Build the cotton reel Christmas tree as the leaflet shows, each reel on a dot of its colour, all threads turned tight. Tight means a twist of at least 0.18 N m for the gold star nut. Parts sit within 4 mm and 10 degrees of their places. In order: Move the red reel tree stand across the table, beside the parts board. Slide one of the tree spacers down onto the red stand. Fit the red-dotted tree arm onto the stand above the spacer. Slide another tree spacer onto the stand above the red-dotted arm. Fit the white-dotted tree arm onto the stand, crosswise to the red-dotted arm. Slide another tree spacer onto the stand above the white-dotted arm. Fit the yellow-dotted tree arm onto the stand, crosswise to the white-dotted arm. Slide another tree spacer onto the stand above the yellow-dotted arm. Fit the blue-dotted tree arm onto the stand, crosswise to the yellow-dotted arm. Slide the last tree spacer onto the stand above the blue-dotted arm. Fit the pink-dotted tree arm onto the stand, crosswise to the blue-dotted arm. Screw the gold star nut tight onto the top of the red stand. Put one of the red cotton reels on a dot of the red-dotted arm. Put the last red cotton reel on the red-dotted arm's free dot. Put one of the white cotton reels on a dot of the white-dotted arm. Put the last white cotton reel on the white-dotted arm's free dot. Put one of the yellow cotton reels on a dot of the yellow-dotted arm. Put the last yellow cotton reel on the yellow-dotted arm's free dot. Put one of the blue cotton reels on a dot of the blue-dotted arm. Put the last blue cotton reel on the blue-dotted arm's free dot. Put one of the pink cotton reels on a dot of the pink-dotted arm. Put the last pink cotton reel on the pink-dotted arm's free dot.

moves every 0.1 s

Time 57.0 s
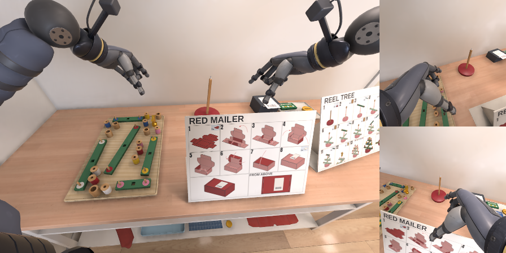C541 R547550351450587499497500600072t515488623i515605624m506543574r490540566l479539560e617518261 L461549360550587505511500401073t515512623i516395624m505453590r489455594l477449599e378547298 E514542

Ll503526456
Ll500503472
Lm500500497r501500495l500499493
Lm500500499l501500498
Ll501500498
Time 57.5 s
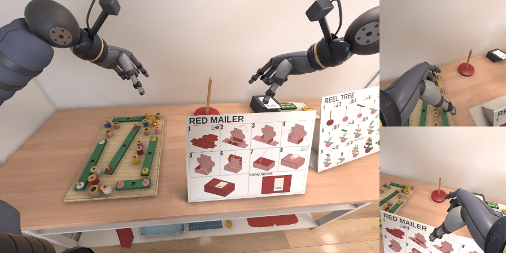C541 R547550351450587499497500600072t515488623i515605624m506543574r490540566l479539560e617518261 L461549360550587505511500401072t515512623i515395624m506456575r490460566l478462562e378547298 E514542

hold
hold
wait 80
R496503508t500508502i500486502 L505506506t500492502i500514502
R492506516t500512502i500483502 L511514513500500499500t500488502i500517502
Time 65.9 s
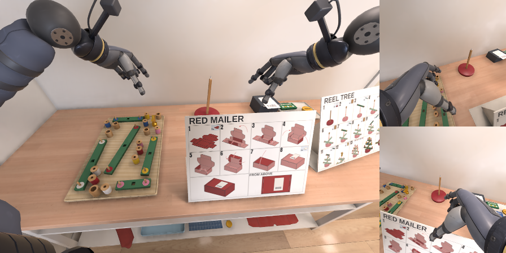C541 R547551352450587499498500600071t515488623i515605624m506543574r490540566l479539560e617518263 L461549360550587505511500401071t515512623i515395624m506456575r491460566l479461560e378548299 E514542

R489509521500499500500t500511501i500485501 L517523522500500497500t500489501i500515501
R488510523t500511500i500489500 L522528528501500496500t500489500i500511500
R488509522500499500500t500509500i500489500 L525531530501500497500t500491500i500511500
R489508521t500510500i500489500 L526531530500500498500t500490500i500511500
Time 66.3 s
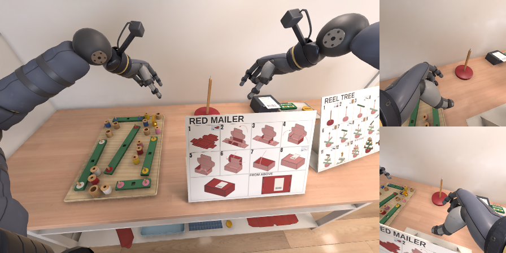C541 R542554361450587498496500600047t515502625i515585626m506543574r490540566l479539560e611519271 L469560370553585506511500401047t515498625i515415626m506456575r491460566l479461560e383552305 E514542

R489509522500499500500t500510500i500489500 L526531531500499498500t500490500i500511500
R489509523500498500500t500509500i500495500 L526531532t500491500i500505500
R488509522500498500500t500509500i500494500e483506519 L525532532501500499500t500491500i500506500e523510519
R488509522501498500500t500509500e483506518 L525531531501500499500t500491500
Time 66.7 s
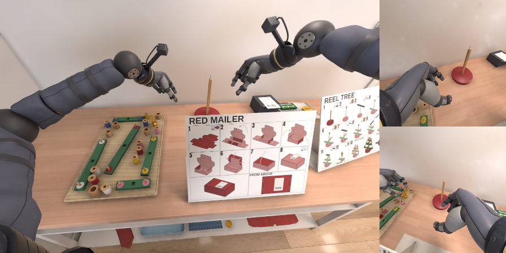C541 R536559372450587496493501600028t515515625i515574626m506543574r490540566l479539560e604522280 L482576386555583505511499401029t515485625i515426626m506456574r491460566l479461560e393557314 E514542

R489508522t500499500i500498500e483508518 L525530531t500501500i500502500
R489508522500499500500t500510498i501487497m500500499r500500498l500501499e481509518 L526530532501499499500t500490498i501513497m500500498r500500499l500499498
R489509522500499500500t500503500i500499500m500501500r499500500l500501500 L526531532t500497500i500501500m499500500r499500500l500499500
R488509522500499500500t500510498i500492498r500500499l500500499 L526531532t501490498i501508498m500500499l500500499
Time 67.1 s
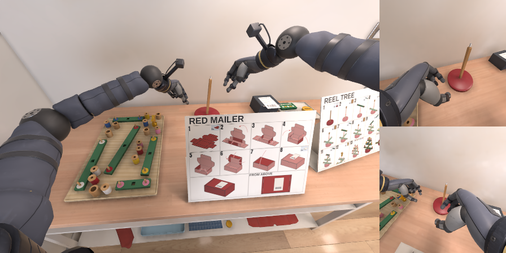C541 R531563382451587495491501600016t515523624i516565624m506543573r490540565l479539559e595526289 L493590400556583506511500401016t515477624i516435624m506457573r490460565l479461559e407563322 E514542

R488508522501499500500t500500501i499506501m500500501r500500501l500500501 L526530533501500499500t500500501i499494501m500500501r500500501l500500501
R489508522 L526530532t500501500
R490508520500499500500t500498501 L525529531
R491506517t500499500i500502500 L525528529
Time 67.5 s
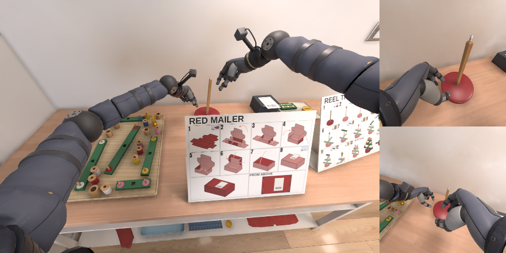C541 R526566391451587494489500599018t515523625i515570625m506543574r490540566l479539560e584532296 L505603415556582506510500401018t515477624i515430625m506457574r490460566l479461560e425569328 E514542

R494504510 L521522523501499499500
L515515514
L507506507
L502500502
